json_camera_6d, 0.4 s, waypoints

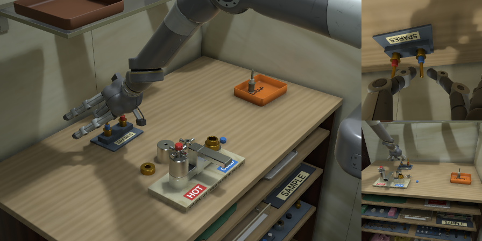R -218 -12 1531, -47 43 77, -75 27 -60, 22, tips 0 -24 176, 30 125 156, 0 21 178, -30 125 157. Camera 860, 0 -86 -51
{"arm": {"position": [-0.218, -0.012, 1.531], "rotation": [0.466, 0.862, -0.200, -0.752, 0.267, -0.603], "gripper": 0.022, "thumb": [0.000, -0.024, 0.176], "index": [0.030, 0.125, 0.156], "middle": [0.000, 0.021, 0.178], "ring": [-0.030, 0.125, 0.157]}}

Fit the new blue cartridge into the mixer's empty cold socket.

{"arm": {"position": [-0.218, 0.009, 1.545], "rotation": [0.461, 0.866, -0.195, -0.751, 0.263, -0.606], "gripper": 0.016, "thumb": [0.000, -0.019, 0.176], "index": [0.030, 0.125, 0.157], "middle": [0.000, 0.017, 0.178], "ring": [-0.030, 0.125, 0.157]}}
